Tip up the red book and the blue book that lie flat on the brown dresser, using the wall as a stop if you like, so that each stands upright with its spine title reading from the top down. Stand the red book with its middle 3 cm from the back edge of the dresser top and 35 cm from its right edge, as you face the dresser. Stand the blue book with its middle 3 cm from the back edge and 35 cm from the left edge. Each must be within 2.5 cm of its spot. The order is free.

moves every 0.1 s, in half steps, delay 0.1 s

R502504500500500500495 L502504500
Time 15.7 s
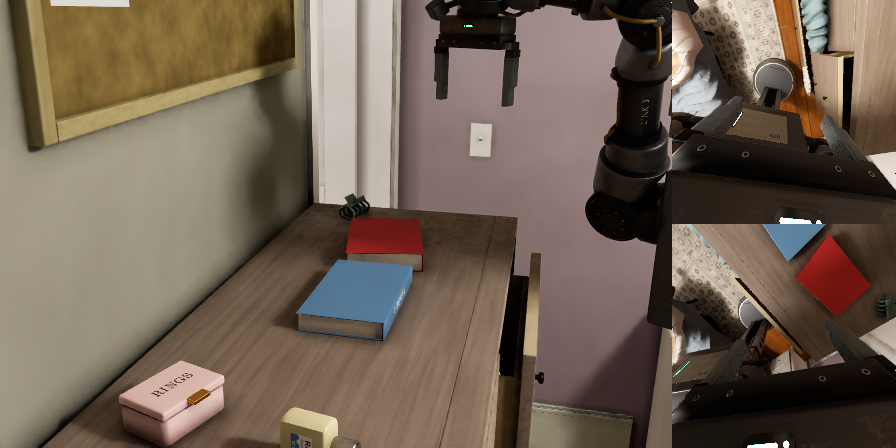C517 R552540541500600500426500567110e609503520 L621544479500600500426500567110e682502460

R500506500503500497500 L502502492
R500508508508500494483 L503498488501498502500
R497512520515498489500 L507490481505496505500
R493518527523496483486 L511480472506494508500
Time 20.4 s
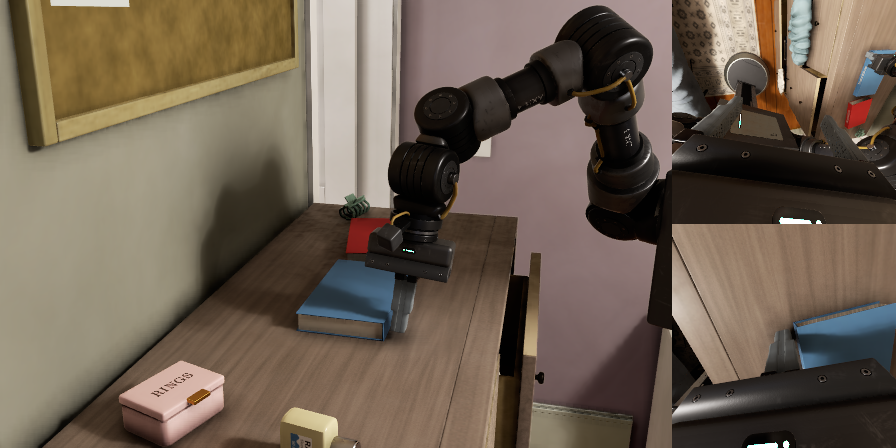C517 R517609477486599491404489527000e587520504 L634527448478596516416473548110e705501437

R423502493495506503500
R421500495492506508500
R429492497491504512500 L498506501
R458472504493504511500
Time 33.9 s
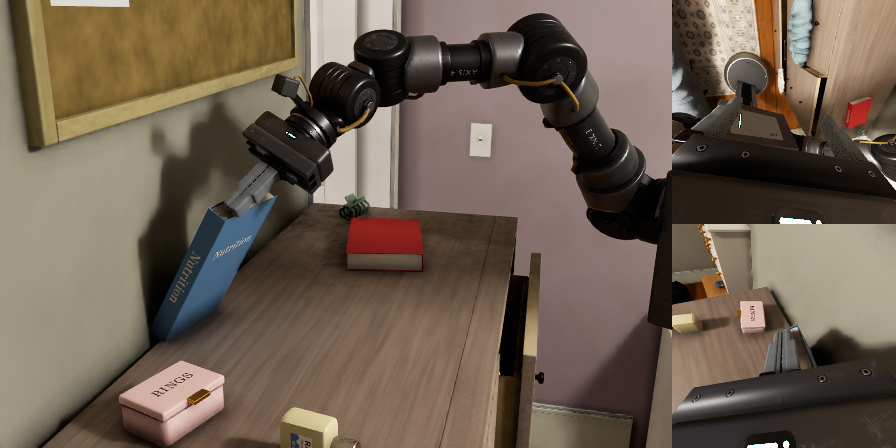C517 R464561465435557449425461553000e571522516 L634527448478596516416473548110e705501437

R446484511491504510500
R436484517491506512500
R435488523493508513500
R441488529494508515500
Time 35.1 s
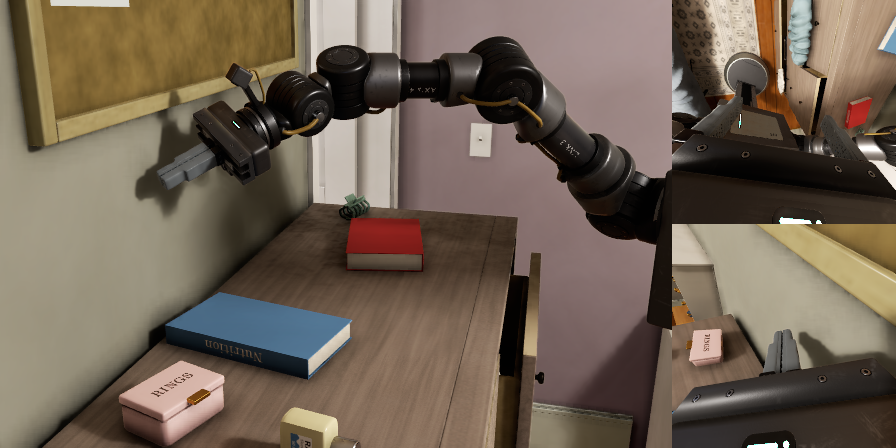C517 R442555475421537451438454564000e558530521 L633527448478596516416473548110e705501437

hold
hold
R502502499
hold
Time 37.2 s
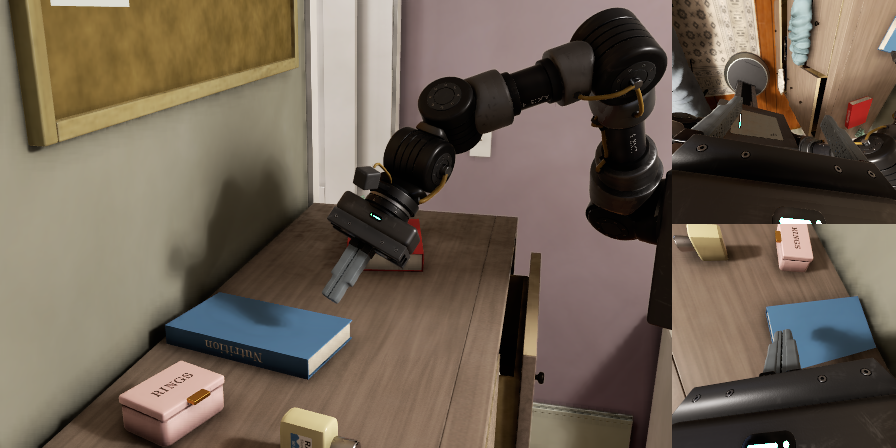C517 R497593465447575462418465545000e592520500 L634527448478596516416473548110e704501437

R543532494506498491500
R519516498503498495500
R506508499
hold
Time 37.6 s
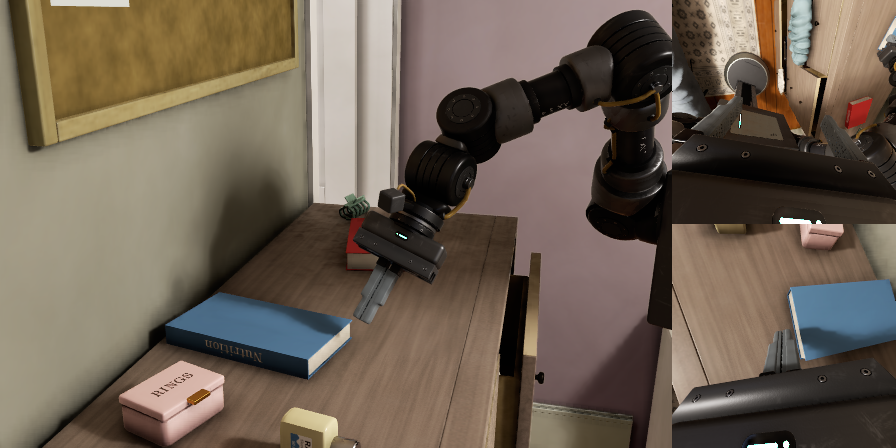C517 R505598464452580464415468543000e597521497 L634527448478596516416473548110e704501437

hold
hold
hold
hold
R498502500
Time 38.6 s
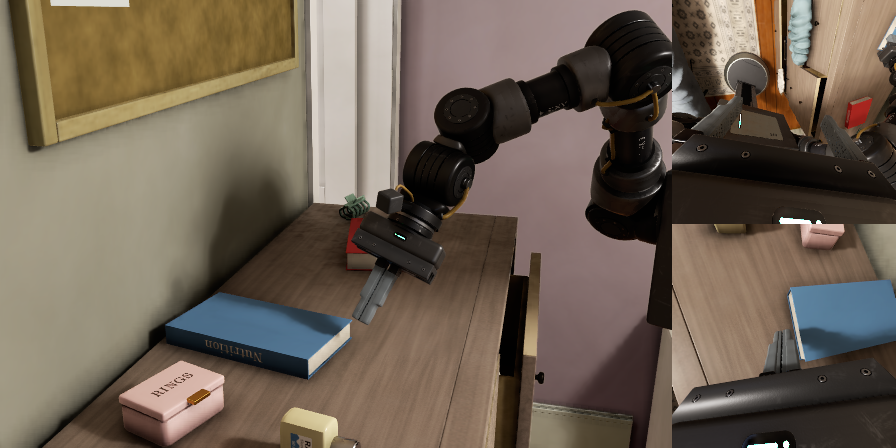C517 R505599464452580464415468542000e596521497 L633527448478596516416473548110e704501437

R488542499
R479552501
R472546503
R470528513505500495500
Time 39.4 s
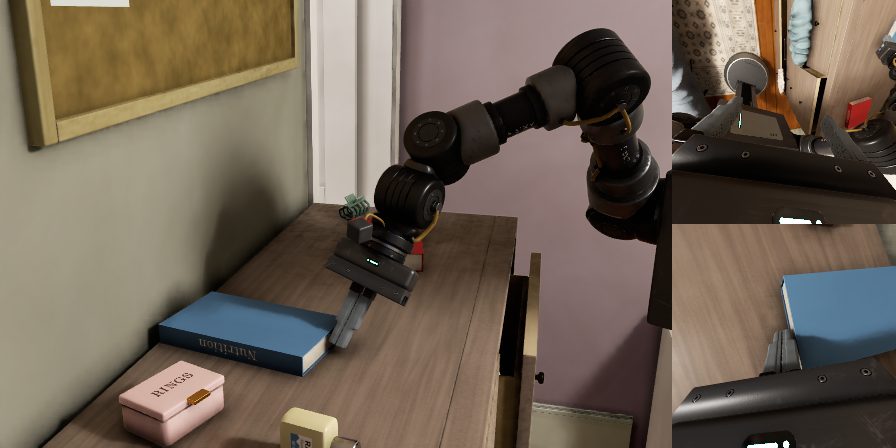C517 R496608469456584468413470540000e583527499 L634527448478596516416473548110e705501437

R480502516504494501500
R494502499
R504502483
R496502458
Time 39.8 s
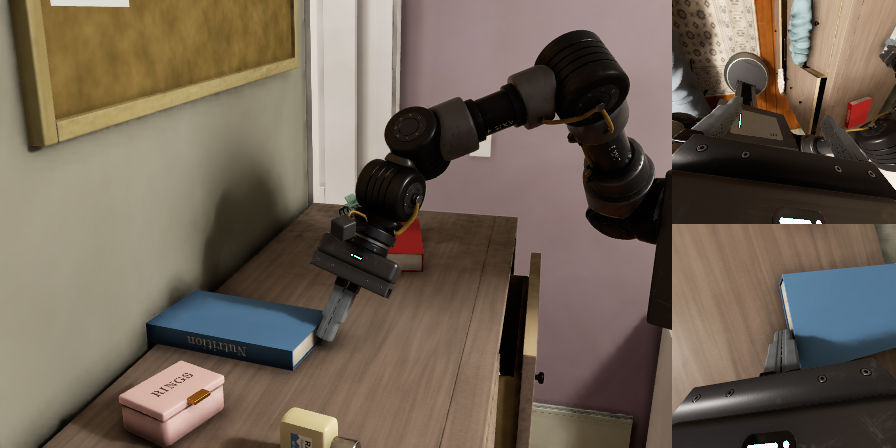C517 R493608471458585468412470536000e580528500 L634527448478596516416473548110e704501437

R483502444
R475502453
R473502469
R476502488
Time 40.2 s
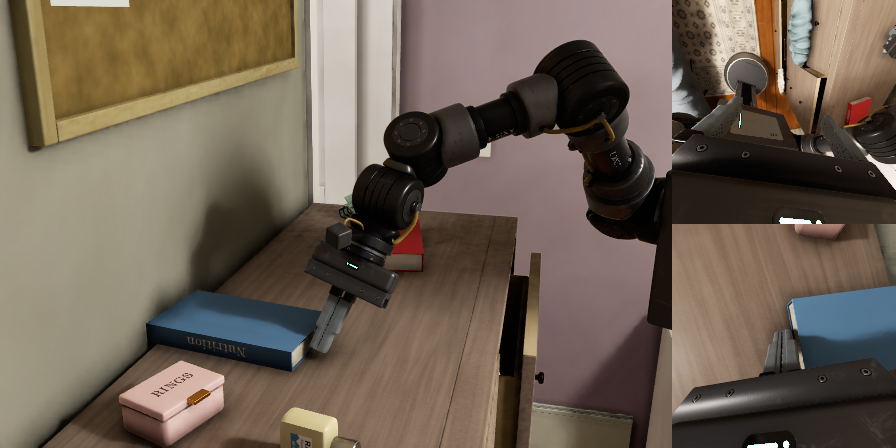C517 R490608462458585469412469536000e579531497 L634527448478596516416473548110e704501437

R480500499
R482500506
R484502506
hold
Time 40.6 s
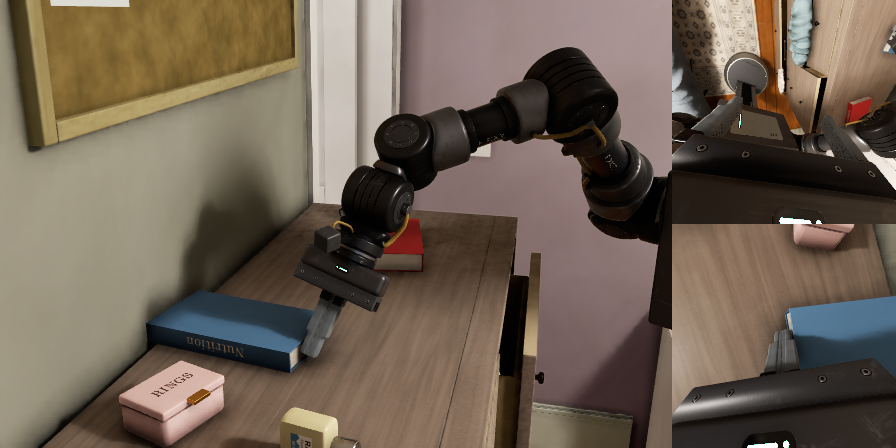C517 R488608460459585468411470535000e575533498 L635527448478596516416472547110e705501437

hold
hold
R488490505499502506500
R487478501497502505500
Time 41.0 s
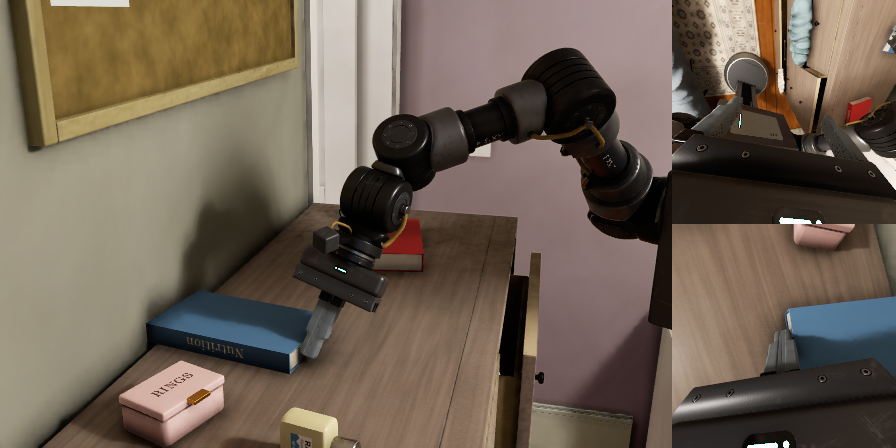C517 R488609460459585468411470535000e575533498 L634527448478596516416473548110e704501437

R486458499494502507500
R484442498492504508500
R481430502491504510500
R478428507491504510500
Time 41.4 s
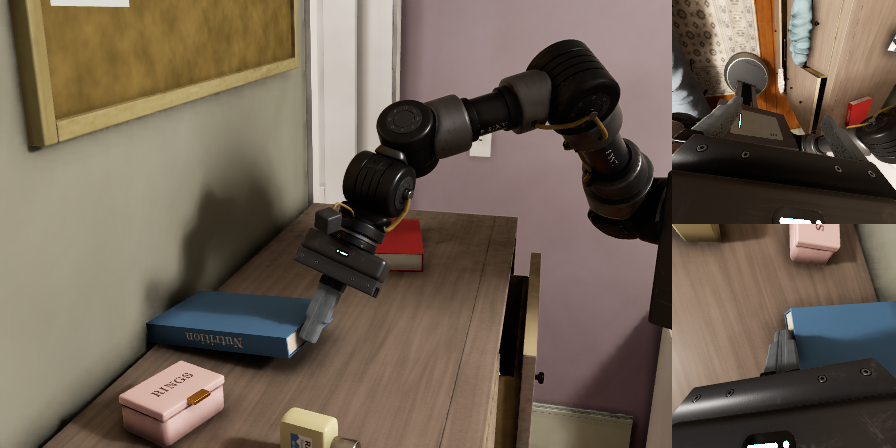C517 R488599458456582465413469538000e578528501 L634527448478596516416473548110e704501437

R473430510489504510500
R467432510489504510500
R462436513489502510500
R457436516489502510500
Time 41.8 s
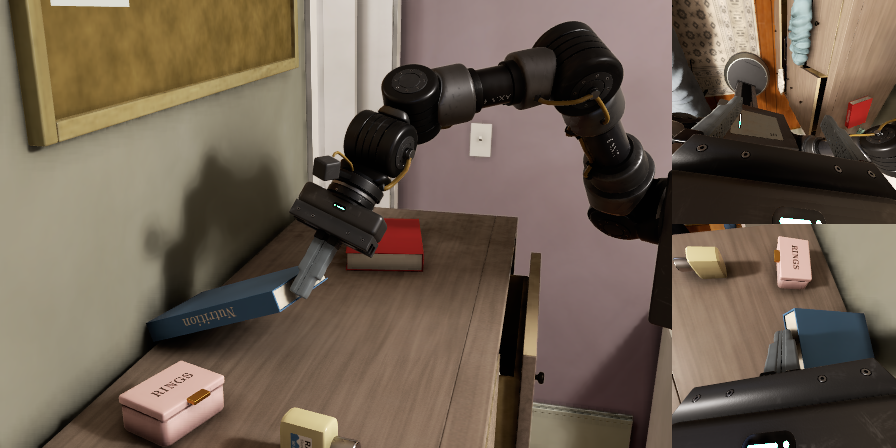C517 R485585459451578460415468541000e578524505 L634527448478596516416472548110e704501437

R451442517487504511500
R443446515484506515500
R438450516484506517500
R435456515484506517500
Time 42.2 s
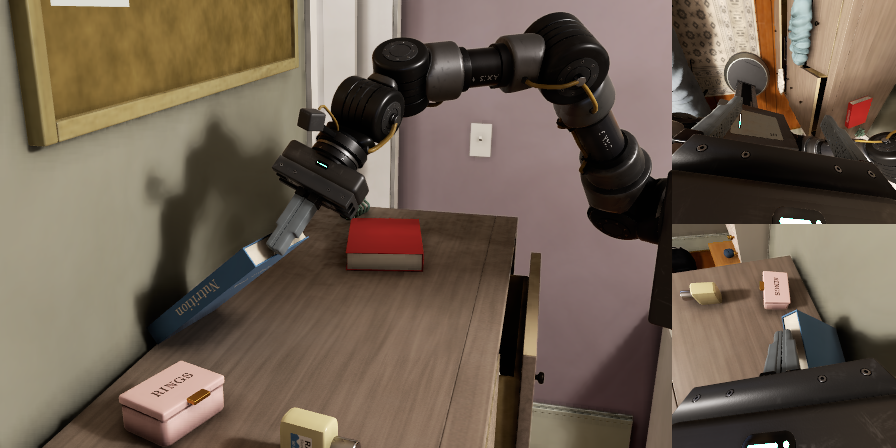C517 R477571461445570454418465545000e575522511 L634527448478596516416472548110e704501437

R430462516483506518500
R430470518484506517500
R430476524486506515500
R435482529488508514500
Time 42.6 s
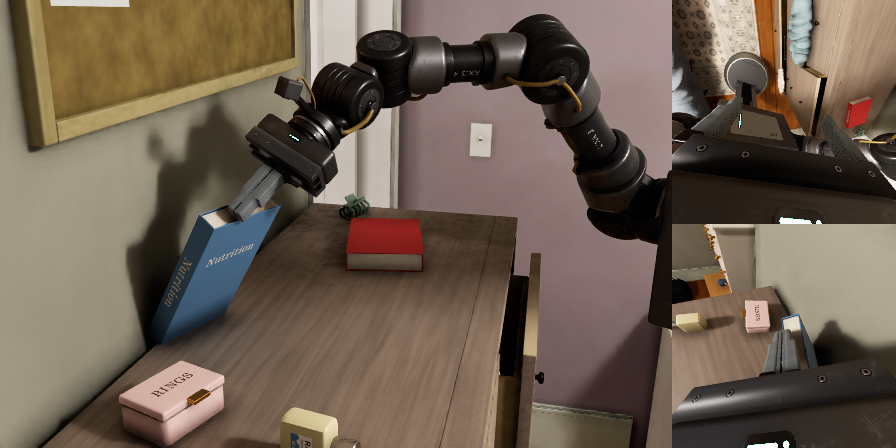C517 R465561463436557448424462552000e570523515 L634527448478596516416473548110e704501437

R440488537490508514500
R444494544493508513500
R445498546495510513500
R448502545495510513500
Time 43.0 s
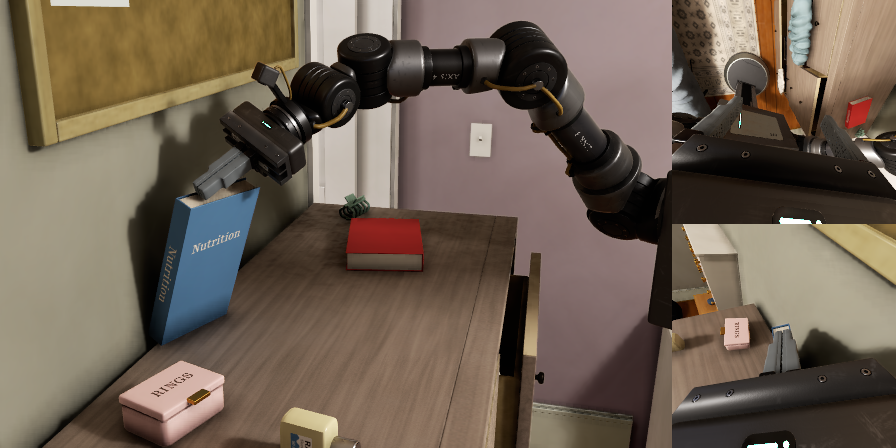C517 R454556469428546447430459559000e564525520 L634527448478596516416473548110e704501437

R458506537496508509500
R466510529499506506500
R479514518501504502500
hold
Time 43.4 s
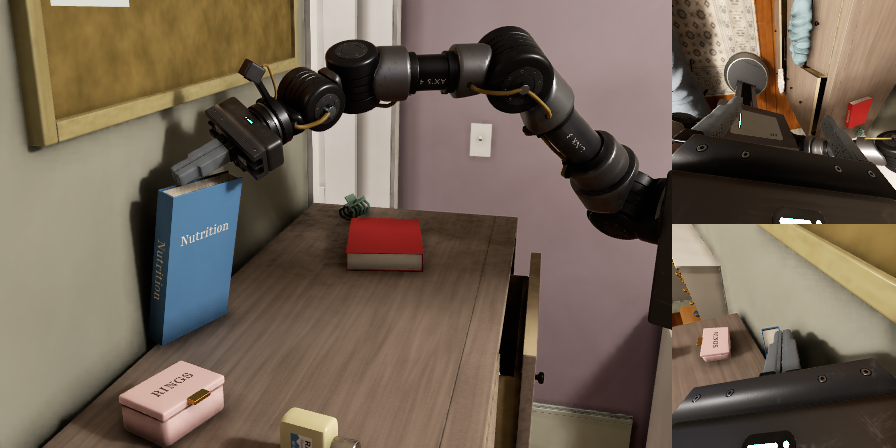C517 R446553476422537449437456564000e561527522 L634527448478596516416473548110e704501437

hold
hold
R494516507
R489516510
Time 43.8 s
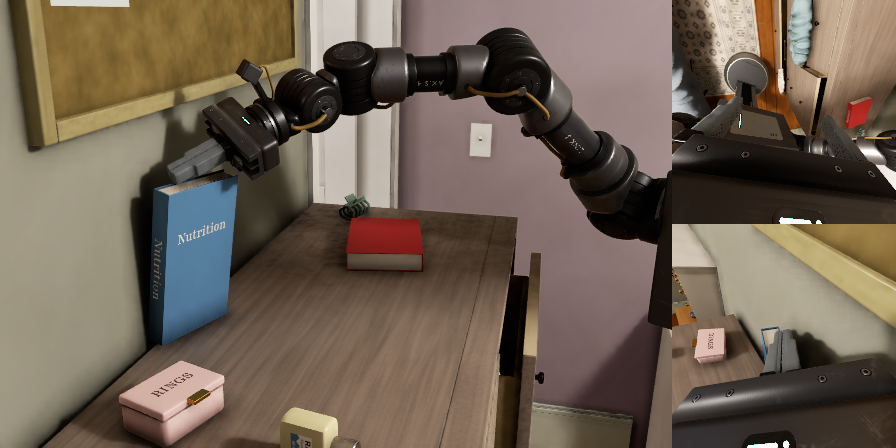C517 R445553476422536449438455564000e561527522 L634527448478596516416473548110e704501437

hold
hold
hold
R499516504
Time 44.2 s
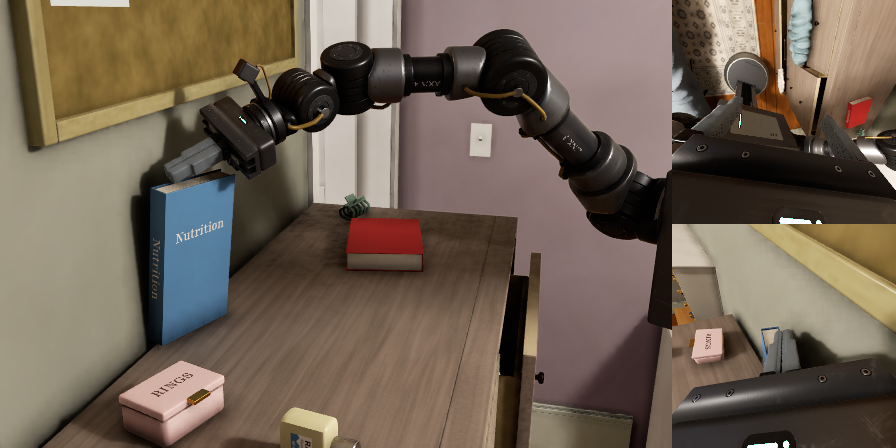C517 R444553477422536449438455564000e560528523 L634527448478596516416473548110e704501437

hold
R494516507
R486516513
R479516518
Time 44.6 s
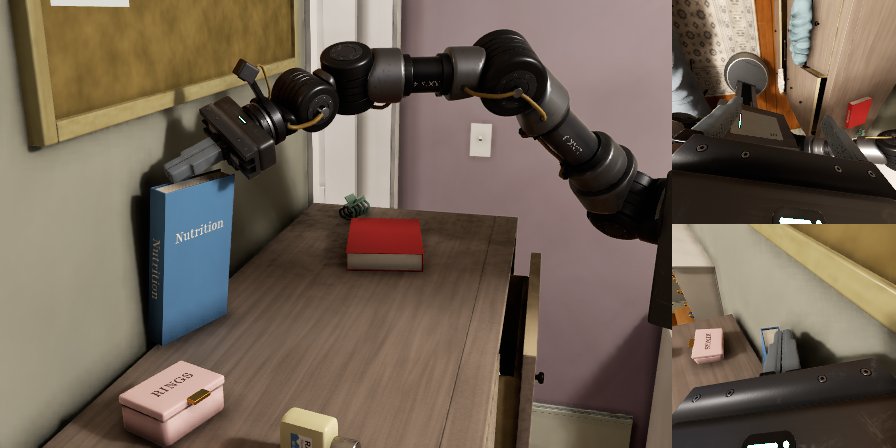C517 R443553477422536450438455564000e560528523 L634527448478596516416473548110e704501437

R474516522
R474516522
R476514521
R484514515
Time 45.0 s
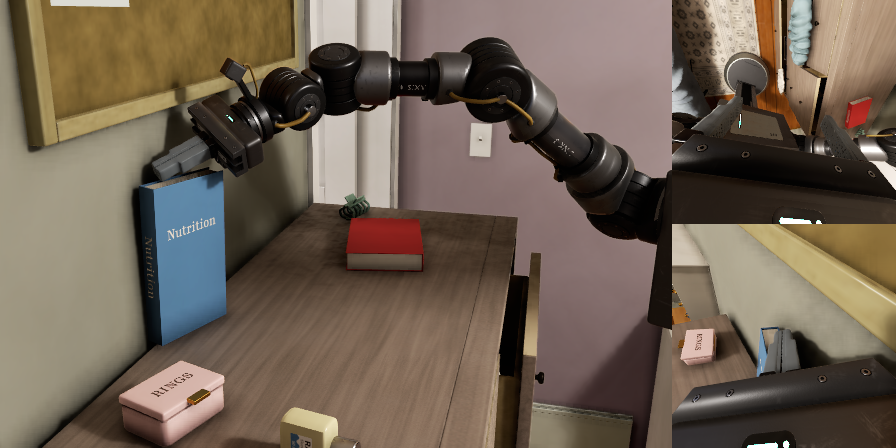C517 R438553481422536449438455564000e555531526 L634527448478596516416473548110e704501437

hold
hold
hold
hold
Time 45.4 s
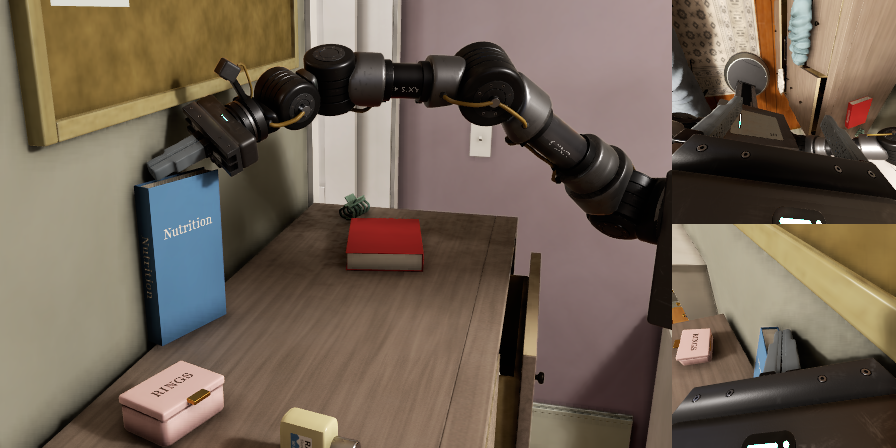C517 R437553482422536450438455564000e553532528 L634527448478596516416473548110e704501437

R501506504
R503500503
R514488503
R528478503
R555474503
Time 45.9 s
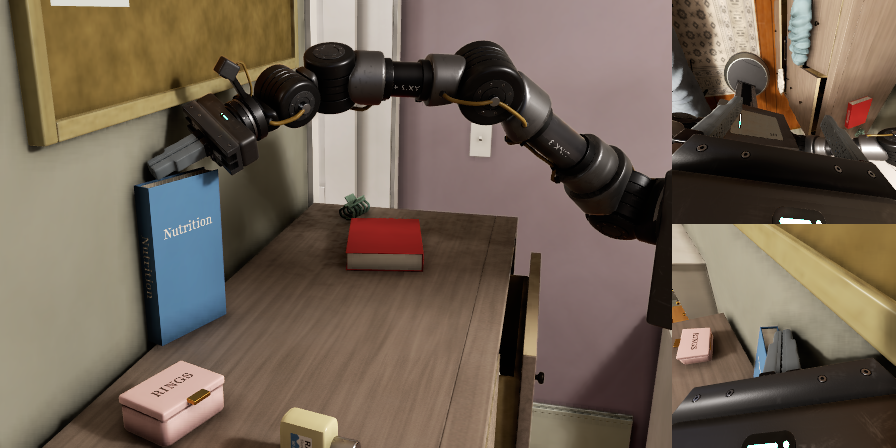C517 R438553482422537450438455564000e554531528 L633527448478596516416473548110e704501437

R576482508
R593496517503502497500
R596514528504502491500
R591532541508502483500
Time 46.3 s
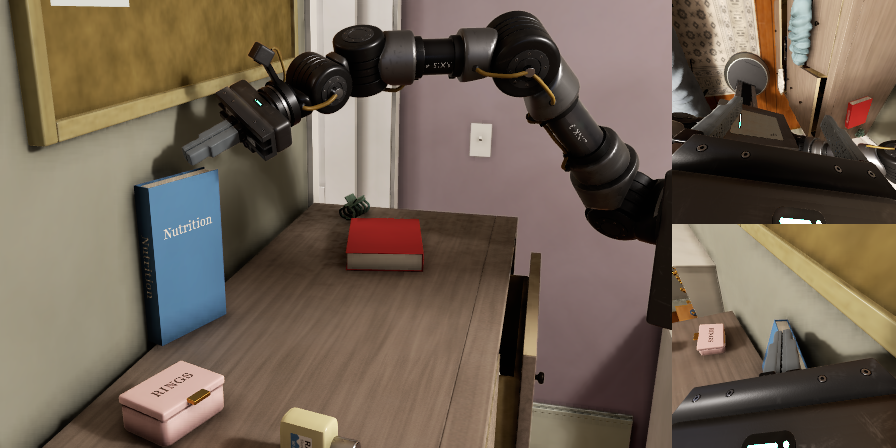C517 R451549484422538451438455564000e568519525 L634527448478596516416473548110e704501437

R584546552512502476500
R584556560515502473500
R586558560515500473500
R589558559515502473500
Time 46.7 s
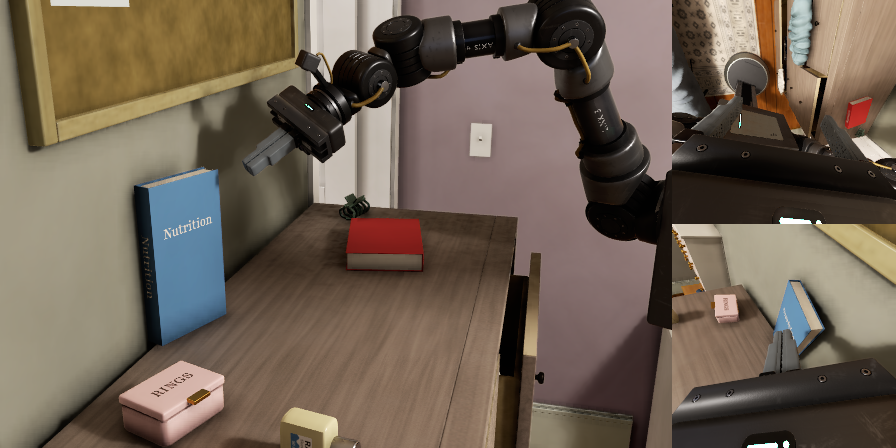C517 R469556494427552455433459562000e582510525 L633527448478596516416473548110e704501437

R591556557515502471500
R591556557515502471500
R589556559515502473500e538488495
R587556558513502472500e533492490
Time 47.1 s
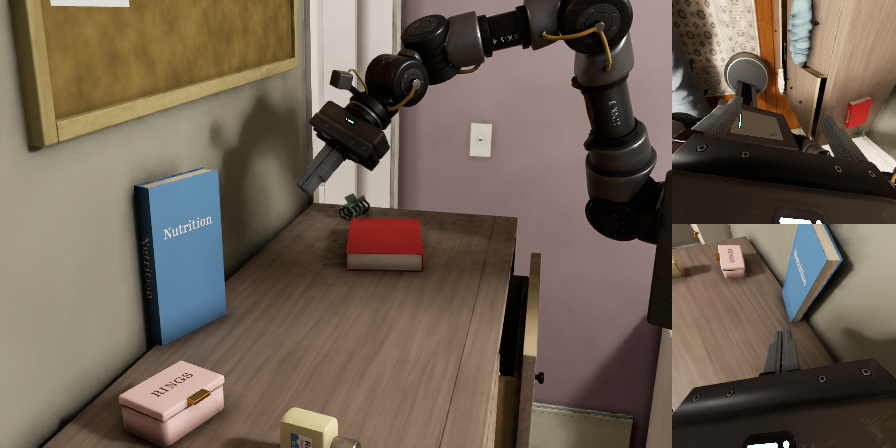C517 R488567507438569462427466559000e591505526 L634527448478596516416473548110e704501437

R588556561515502471500
R588556561515502471500
R590554559515502473500
R592554562515502473500
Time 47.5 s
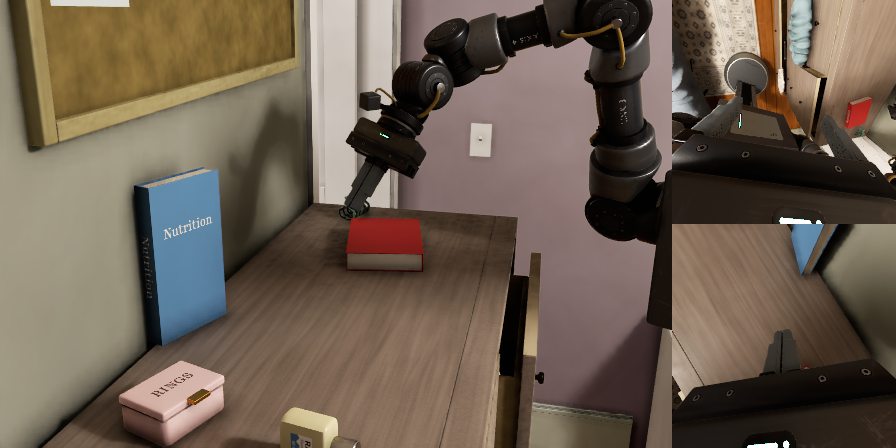C517 R508579520453584471422476557000e599504524 L633527448478596516416473548110e704501437

R590552559515502473500
R588554561515502471500e520494503
R588554561515502471500
R587550558515502473500
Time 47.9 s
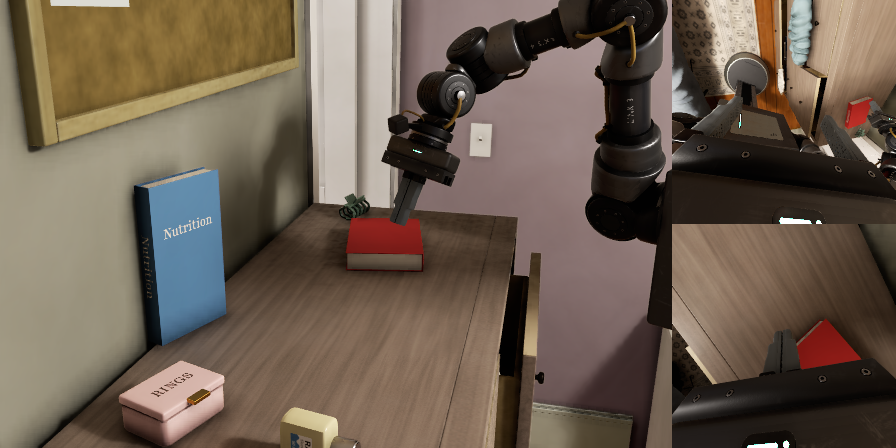C517 R524588531467592480419484557000e603503523 L634527448478596516416473548110e704501437

R581546555513502474500
R562536542511500480500
R542526529508500485500
R519514515
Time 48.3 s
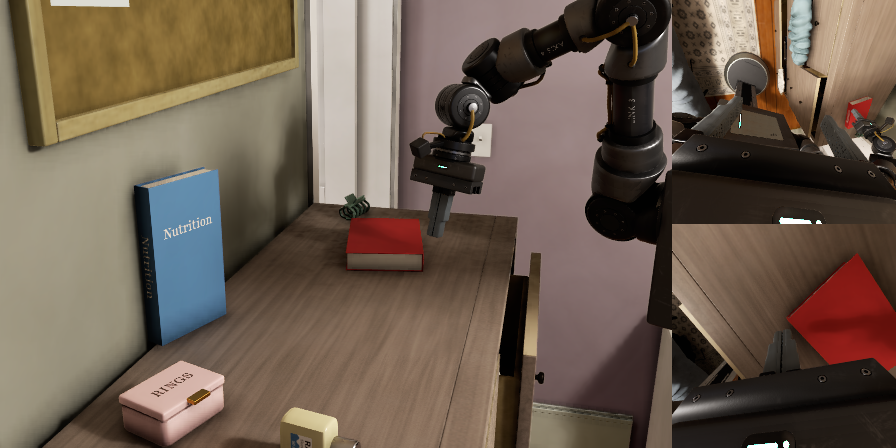C517 R540597542482598488418492557000e604503522 L634527448478596516416473548110e704501437

R507508506
hold
R500502500
hold
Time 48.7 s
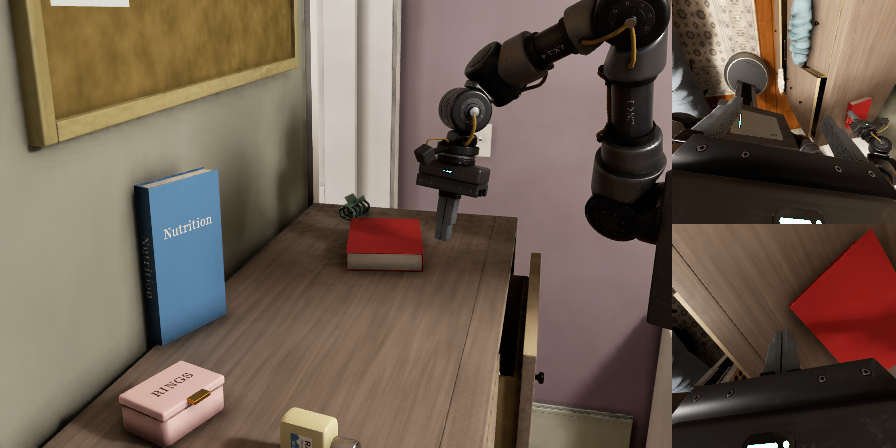C517 R542598544485598489418494557000e604504521 L633527448478596516416473548110e704501437

R498510500
R496526501e487502503
R489542501e471506501
R484552500e459512498
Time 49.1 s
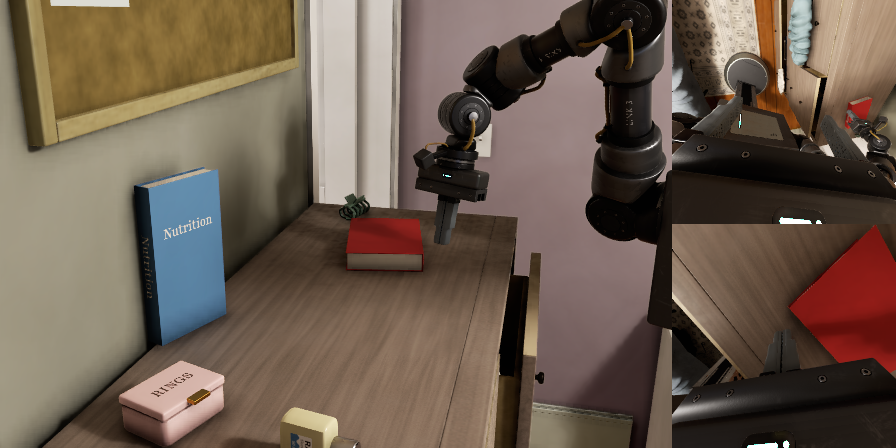C517 R542601544485598490418494556000e602504521 L634527448478596516416473548110e704501437

R473546500500502498500e455514499
R459526498500506498500e460512505
R444508492498514500500e465510508
R433502488498520500500e463512509
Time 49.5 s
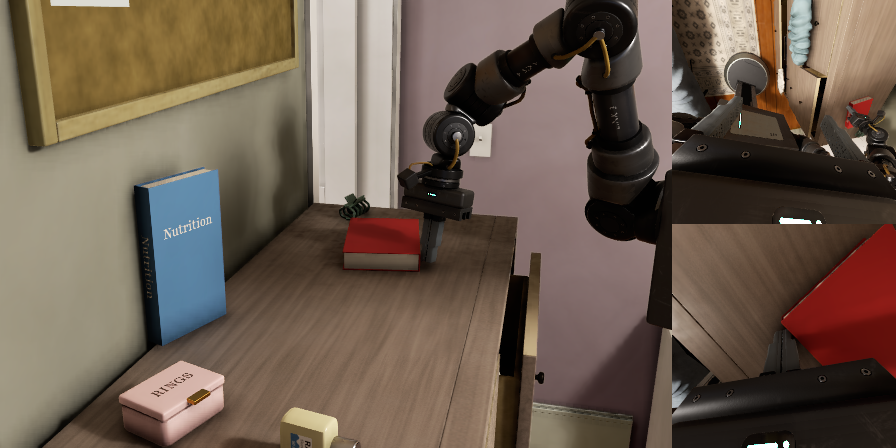C517 R535608544486599490419495559000e593507521 L633527448478596516416473548110e704501437

R425502488496524499500
R422502491496526499500
R421504495496526499500
R422504499497526497500
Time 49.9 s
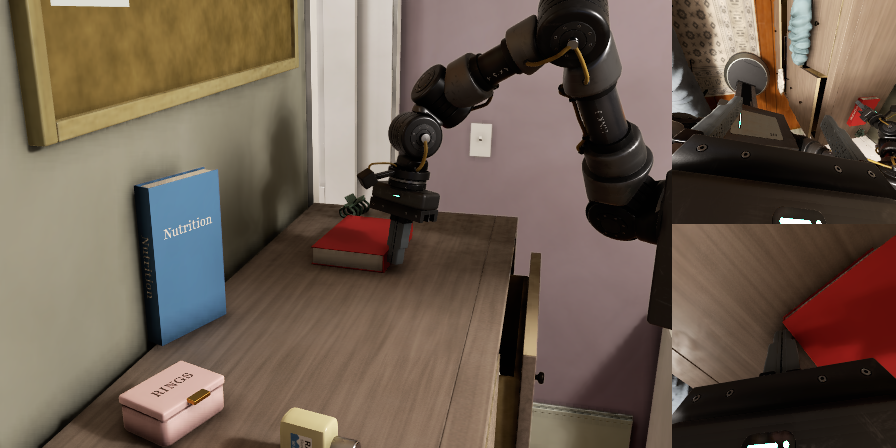C517 R520608541486598490431497572000e583510523 L634527448478596516416473548110e704501437

R422502506495528497500
R425502512494528499500
R425502519496526499500
R426502523496526499500e462506569
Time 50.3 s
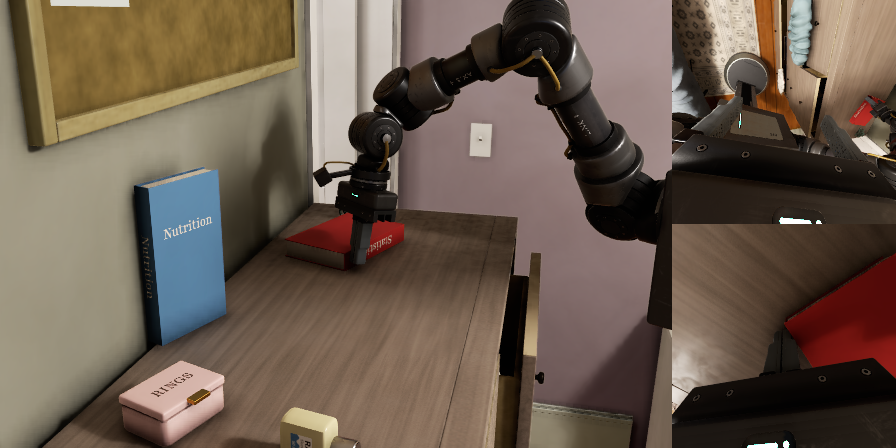C517 R504608542486599490446501584000e572514530 L634527448478596516416473548110e704501437

R428500525496526499500e469496600
R433498531496526499500e473498609
R448486526496522499500e484500583
R472464514498514500500e504492550
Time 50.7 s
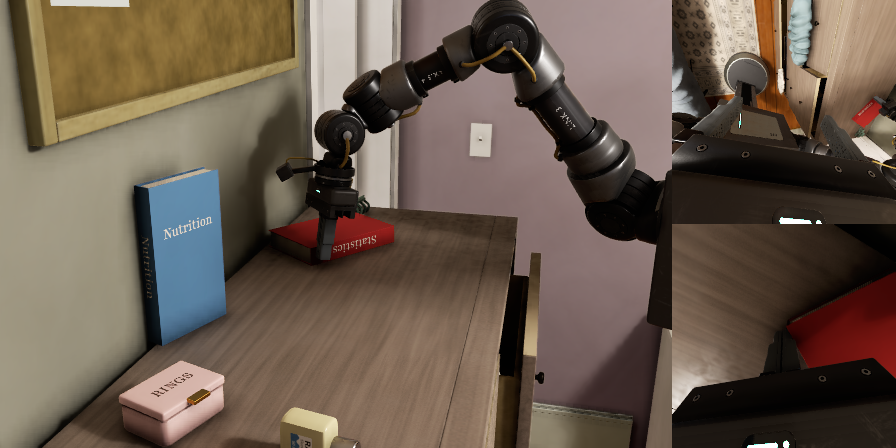C517 R490608548486599490462504592000e564516547 L633527448478596516416473548110e704501437

R494452517500502500500e519484533
R508460541502488500500
R515476572502480500500
R515490596502476499500
